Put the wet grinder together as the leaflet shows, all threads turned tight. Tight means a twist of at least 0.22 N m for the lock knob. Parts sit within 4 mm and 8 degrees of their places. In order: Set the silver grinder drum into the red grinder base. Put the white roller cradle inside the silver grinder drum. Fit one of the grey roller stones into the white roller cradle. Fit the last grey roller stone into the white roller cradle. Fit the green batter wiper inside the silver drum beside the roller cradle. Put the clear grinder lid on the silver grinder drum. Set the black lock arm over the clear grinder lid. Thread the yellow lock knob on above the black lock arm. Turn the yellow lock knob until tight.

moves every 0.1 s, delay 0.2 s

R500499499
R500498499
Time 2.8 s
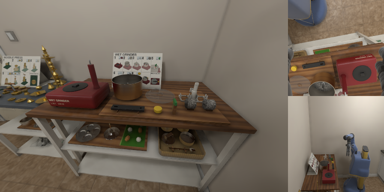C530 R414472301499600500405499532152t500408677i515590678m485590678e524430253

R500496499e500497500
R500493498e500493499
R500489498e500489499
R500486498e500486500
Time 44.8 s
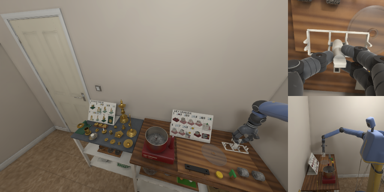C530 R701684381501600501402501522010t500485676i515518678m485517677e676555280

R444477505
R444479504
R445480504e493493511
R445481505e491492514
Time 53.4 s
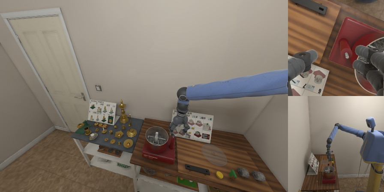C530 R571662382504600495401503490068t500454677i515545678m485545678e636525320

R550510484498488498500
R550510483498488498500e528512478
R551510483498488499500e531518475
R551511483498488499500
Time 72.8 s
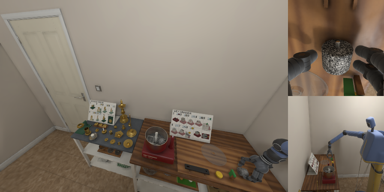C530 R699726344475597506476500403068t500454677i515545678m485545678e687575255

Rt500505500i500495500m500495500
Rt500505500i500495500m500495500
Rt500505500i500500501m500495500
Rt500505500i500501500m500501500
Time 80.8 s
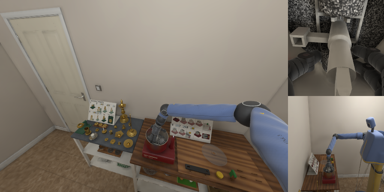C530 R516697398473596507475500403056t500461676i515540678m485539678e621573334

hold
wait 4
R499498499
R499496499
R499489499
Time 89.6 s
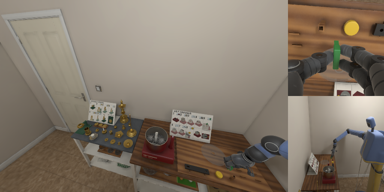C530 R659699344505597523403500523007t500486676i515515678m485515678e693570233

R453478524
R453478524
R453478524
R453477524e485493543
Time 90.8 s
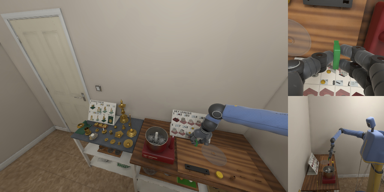C530 R604674372506597523403500523007t500486676i515515678m485515678e675560284

R453479524e466473541
R453477524e467480537
R453479523e466486535
R453479525e461474535
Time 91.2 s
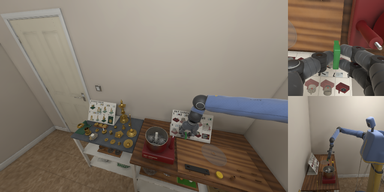C530 R582664383506597522403500524007t500486676i515515678m485515678e661550302

R452482525e457473535
R451485525e458486533
R451489525e459496531
R451495525
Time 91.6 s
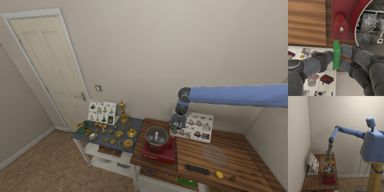C530 R563657393506597522403500524007t500486676i515515678m485515678e645540317

R451501525
R453513523
R457524521e460519525
R468536515
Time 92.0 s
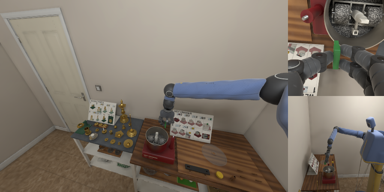C530 R543656404505597522403500524007t500486676i515515678m485515678e627540329

R478540510
R489540504
R495532501501501500500
R499518499
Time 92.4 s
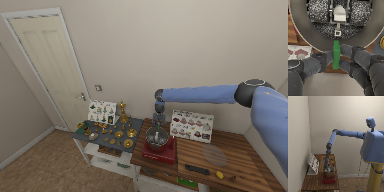C530 R531671410506598521403500524007t500486676i515515678m485515678e613549338

R499506499
hold
hold
R499500498501500501500
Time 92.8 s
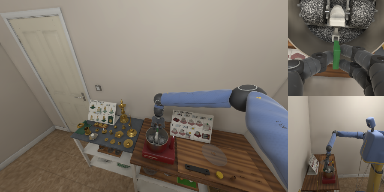C530 R531678410506597522403500525007t500486676i515515678m485515678e611556339

R500502497501500502500
R501504497501501503500
R501505498501501503500e507505497
R499505498e504503498
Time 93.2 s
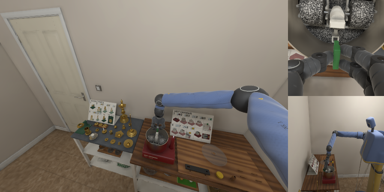C530 R531679410504597523403498525007t500486676i515515678m485515678e613556338

R498504498e501504501
R498503499e501506501
R498505499
R498503500
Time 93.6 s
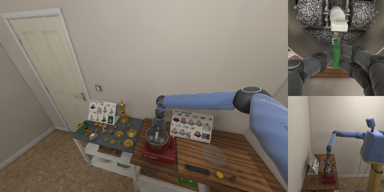C530 R531681409502597524404496526007t500486676i515515678m485515678e615557337

hold
hold
hold
hold
hold
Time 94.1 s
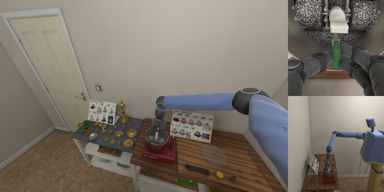C530 R531682409502597524404496526007t500486676i515514678m485515678e615559337

R499499499
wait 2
R498499499
Rt500513495
R498500499
R498502499500499500500
R498505499
R498507499500499500500
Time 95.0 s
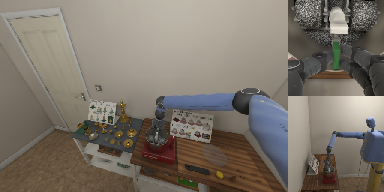C530 R531683409502597524404496526007t500486676i515514678m485515678e615559337

R498507499
R498505500500499500500
R498504500
hold
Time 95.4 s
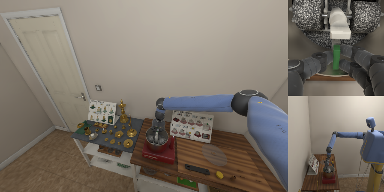C530 R531686409502597523403496525007t500485676i515514678m485515678e614561337

R499500499
hold
hold
Rt500510496i500491497m500492497
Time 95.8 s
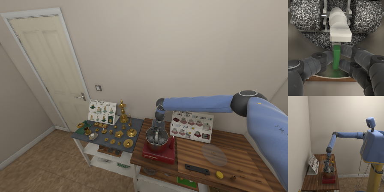C530 R531687409501597523403496524007t500486676i515514678m485515678e614562338

Rt500503499i500497499m500497499
Rt500499500i500501500m500501500
Rt500498500i500502500m500502500
Rt500497500i500503500m500503500
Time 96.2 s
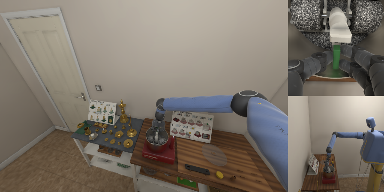C530 R531687409501597523403496524008t500485677i515515678m485515678e614562337

Rt500496500i500504500m500504500
Rt500493500i500506500m500506500
Rm500504500
Ri500503500
Rt500499500
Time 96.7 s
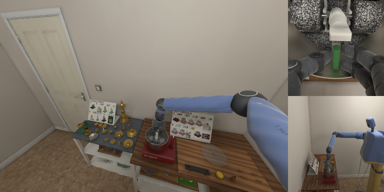C530 R531687409501597523403496524016t500481677i515519678m485519678e614562337

R499498499
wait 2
R498498500
R498496500
R498489499
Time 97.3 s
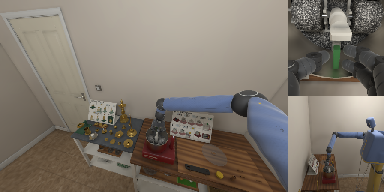C530 R531687409501597523403496524024t500476677i515522678m485522678e615562337

R499481499
R499471499e502483499
R499467499e503479498
R499467499e501481499
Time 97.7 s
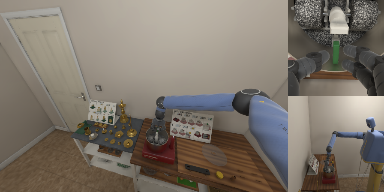C530 R531682409501597524403495524024t500476677i515522678m485522678e615560337

R499473500e502484498
R498483500e501493499
Re500500500
hold
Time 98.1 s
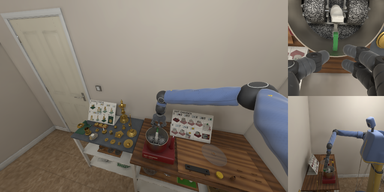C530 R531670410501597524403495524024t500476677i515522678m485522678e616551337

hold
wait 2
Rt500497501i500503501m500504501
Rt500480506i500520505m500520505
Rt500461506i500544505m500541505
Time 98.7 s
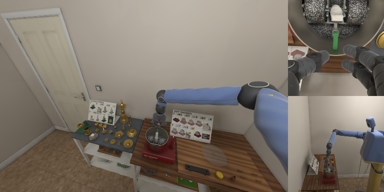C530 R531670409501597523403495524024t500476677i515522678m485522678e616551336

Rt500445501i500553501m500558500
Rt500453495i500548495m500545496
Rt500472494i500530494m500530494
Rt500484495
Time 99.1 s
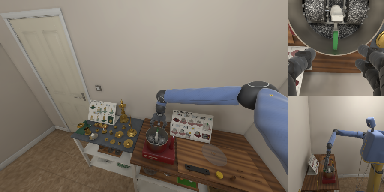C530 R531670409501597523403495524099t500439683i515561684m485560684e616551336

hold
hold
Rt500500499
R505495498t500510500i500492500m500492500
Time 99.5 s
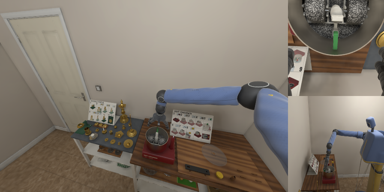C530 R531670409501597523403495524152t500408677i515590678m485589678e616551336

R515488496t500513500i500488500m500488500
R529488493499500500500t500512500i500489499m500489499
R541496490498500500500t500510500i500490499m500489499e530497483
R548506488497500500500t500507500i500489500m500489500e535501479
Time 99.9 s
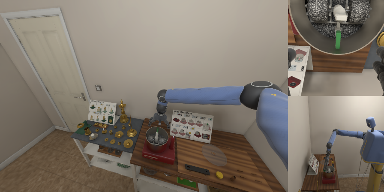C530 R533669409501597523403496524150t500413677i515585679m485585679e619549335

R551510488497500500500t500506500i500488500m500487500e535504478
R551512488497500500500t500506500i500488500m500487500e535509477
R551511488497500500500t500507500i500489500m500488500e534508476
R551513487497500500500t500507500i500488500m500487500e533508475
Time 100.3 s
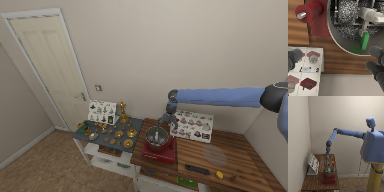C530 R553669405501598520403496524120t500426677i515569678m485568678e633548327

R551512488497500500500t500508500i500488500m500487500e531507475
R551512487t500509500i500488500m500488497e529507475
R551512488498499500500t500509500i500488495m500488491e526505476
R552512488497499500500t500510500i500488489m500487484
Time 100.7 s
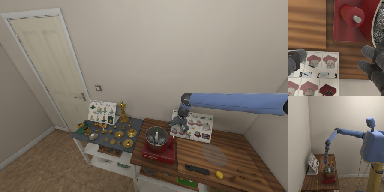C530 R575674400501599516403497524097t500435677i515555678m485553678e647551316

R551512488497500500500t500510500i500487483m500489486
R552512488497500500500t500510499i500493490m500496493
R552512488497500500500t500511491i500497492m500498496e519505479
R552512488t500512486i500498497m500499498
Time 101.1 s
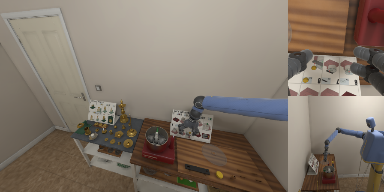C530 R594679396500599513403497523071t500445677i515540671m485537666e658552306

R551512488498500499500t500512484m500499499
R550514487497500499500t500508496i500497499m500498500
R550513488497500500500t500498502i500499500m500500501e511506485
R550516488498500500500t500500498m500501500e511507485
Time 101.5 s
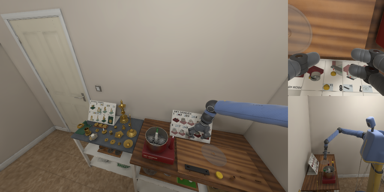C530 R619687391500600509403498523049t500462664i515534660m485533660e666556297

R550517489498500499500t500500499i500499500m500499500e509509488
R549519489498500499500t500506497i500496499m500495498e506511491
R546524489497500500500t500501498i500501500m500500499
R542526490497500500500t500500497m500502500
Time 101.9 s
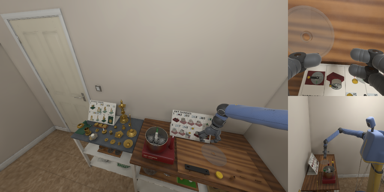C530 R641694387500600505403499523047t500464661i515533660m485533660e671558290

R537530491m500503501
R528532492499500499500
R517531495499500499500e493520509
R507523497
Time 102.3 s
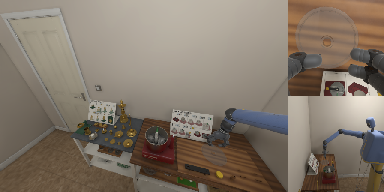C530 R659704383499600501403499523045t500465659i515533660m485533660e672563288

R501509499
R499501499
hold
hold
